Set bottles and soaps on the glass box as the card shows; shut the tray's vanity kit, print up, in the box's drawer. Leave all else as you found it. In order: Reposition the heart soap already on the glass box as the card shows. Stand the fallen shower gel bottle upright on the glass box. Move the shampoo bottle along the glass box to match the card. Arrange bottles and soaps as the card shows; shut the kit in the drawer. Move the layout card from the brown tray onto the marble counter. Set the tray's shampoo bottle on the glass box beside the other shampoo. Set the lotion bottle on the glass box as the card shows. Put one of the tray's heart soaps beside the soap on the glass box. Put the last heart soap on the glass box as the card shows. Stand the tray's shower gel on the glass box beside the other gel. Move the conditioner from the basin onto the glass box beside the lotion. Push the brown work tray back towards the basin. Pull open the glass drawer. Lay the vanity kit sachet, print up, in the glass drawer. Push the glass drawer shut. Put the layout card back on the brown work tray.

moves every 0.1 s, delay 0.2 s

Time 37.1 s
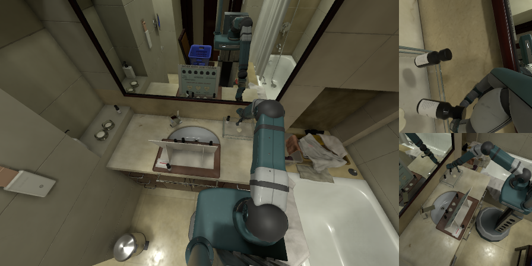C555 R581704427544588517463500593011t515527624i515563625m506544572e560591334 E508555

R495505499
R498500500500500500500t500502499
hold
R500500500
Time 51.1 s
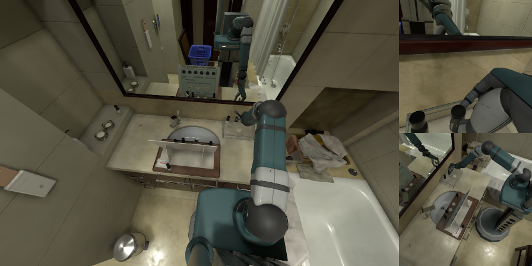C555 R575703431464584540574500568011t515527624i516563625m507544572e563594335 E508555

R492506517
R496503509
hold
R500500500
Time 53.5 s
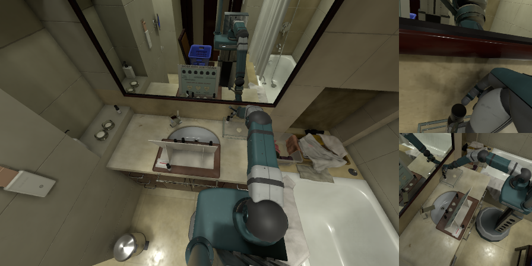C555 R571710444465589530566500575021t515521624i516572625m507544574e561609338 E508555

R508483486502503502500
R508479479504506503500
R504477470508509506500
R500477463510511509500
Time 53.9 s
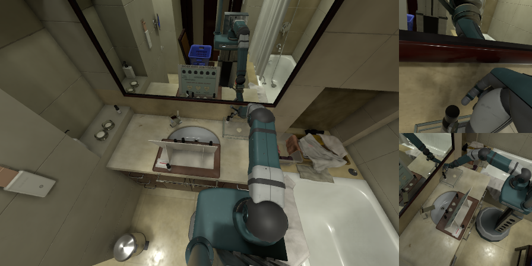C555 R573705440465588533569500573021t515521624i516572625m507544574e562598336 E508555

R498480463511511510500
R497483468510509509500t500498500i500503500
R497489477507507507500
R498493485505504505500
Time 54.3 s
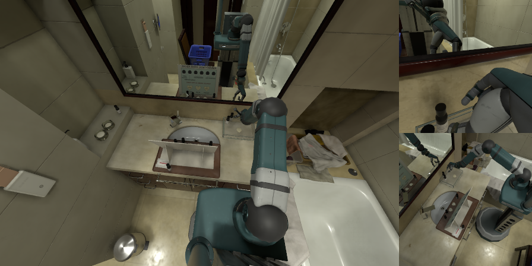C555 R574695426461577551579499561021t515521624i516572625m507544574e563583331 E508555

R499496492
R499499497501501501500t500499500
R499500500
hold
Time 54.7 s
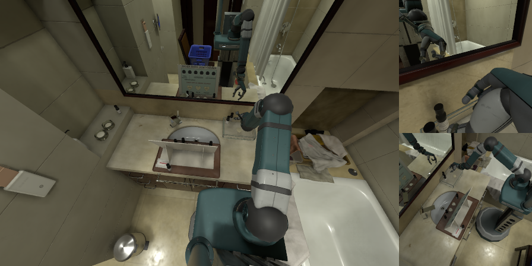C555 R573692421460571558582500557025t515519624i516575625m507544574e563580330 E508555

R499500501
R497504504499499500500
R493508509499498500500
R488514516500497500500
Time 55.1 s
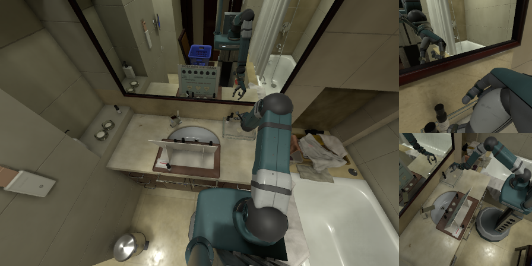C555 R573692421460571558582500557025t515519624i516575625m507544574e562581330 E508555

R484519520500497500500
R482520522500497500500
R483519521501497500500
R487518515501497500500
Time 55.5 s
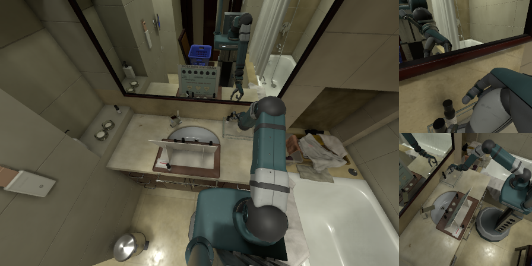C555 R567699428457571556580501560025t515519624i516575625m507544574e559590334 E508555

R491516510t500505500i499496500
R494514507500499500500
R496512505t500505500i500496500
R499507503t500504500i500495500
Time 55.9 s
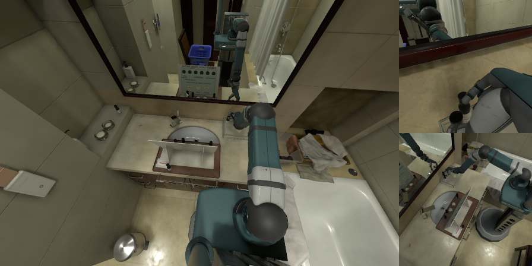C555 R561707434455571555578500563021t515522624i515573625m507544574e557599337 E508555

R500502500500500500500t500504500
Rt500504500i500496500
Rt500504500i500495500
Rt500504500
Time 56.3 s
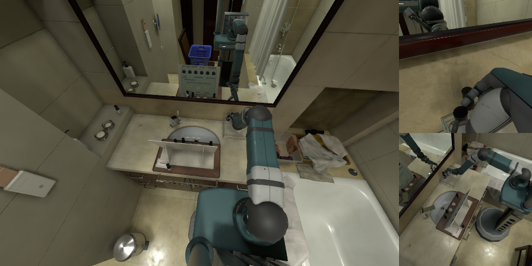C555 R561709435455571555577500563015t515526624i515568625m507544574e557601337 E508555

Rt500504500i500495500
Rt500500499i500499500
Rt500501499i500499499m500500499
hold
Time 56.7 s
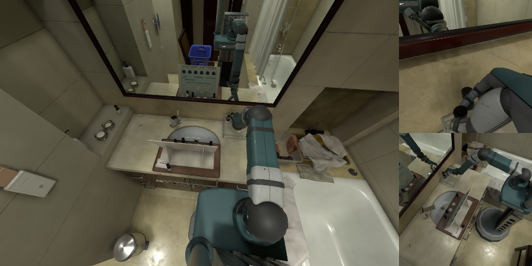C555 R561709435455571555577500563010t515529625i515565626m507544574e557601337 E508555

Rt500503500i500498500m500500498
hold
R500500500
hold
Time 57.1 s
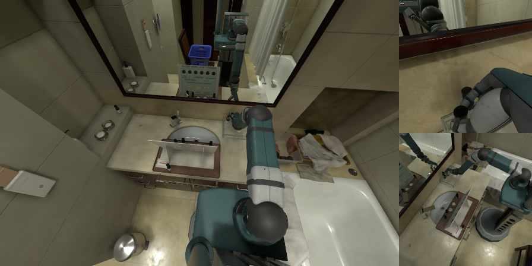C555 R561709435455571555577500563010t515529624i515565625m507544573e557601337 E508555

hold
R500500501497498497500
R500500501494495494500
R499499502490492491500
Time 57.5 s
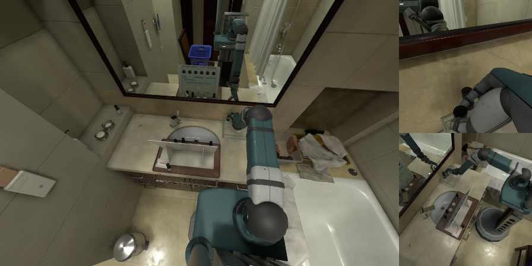C555 R561709435456572553577500564010t515529625i515565626m507544572e557601337 E508555

R499499503488489488500
R499499504487486486500
R499499504487483484500
R498499503488481484500
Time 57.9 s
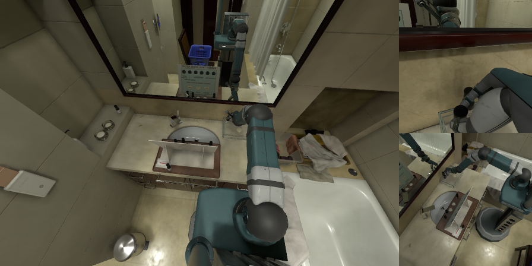C555 R561709435461584537568499573010t516529625i515565626m507544572e557599337 E508555

R498499503489480484500
R497499503491480484500
R497500502493479484500
R497500502495479484500
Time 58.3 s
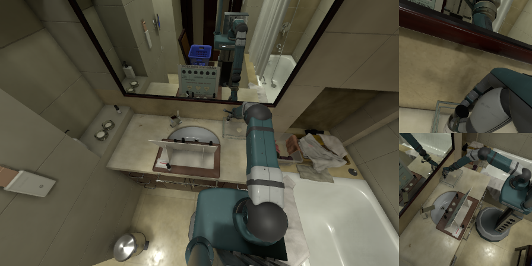C555 R561709436476596512545500589010t516529625i515565626m507544572e556600337 E508555

R497500501496478484500
R496500501497478484500
R496501501498478484500
R497501500500478484500
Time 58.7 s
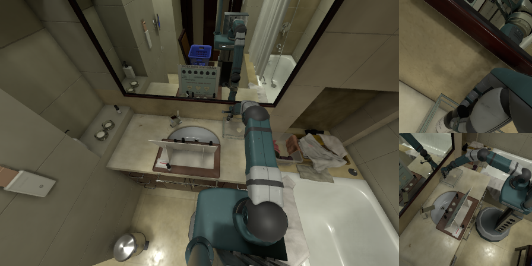C555 R560709436500600500510500599010t516529625i515565626m507544572e554602338 E508555

R497501499501479484500
R496501498503479484500
R496501498504479483500
R497502498505479483500
